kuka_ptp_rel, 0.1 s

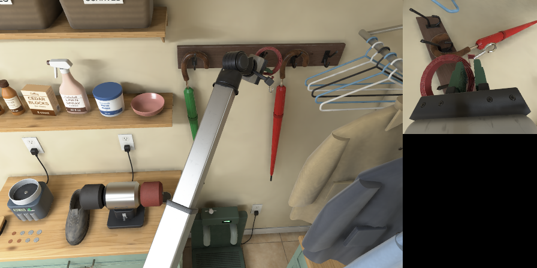R joints 28 126 390 386 149 74 108, 957 -642 733, 39 -76 -51, -40 36 -84, 19. Camera 31 -322 1303, 72 -6 -69, -6 -100 2

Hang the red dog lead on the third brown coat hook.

PTP_REL {A1 -0.17, A2 -0.46, A3 0.6, A4 0.6, A5 -0.10, A6 -1.24, A7 1.08}
GRIP(0.0)
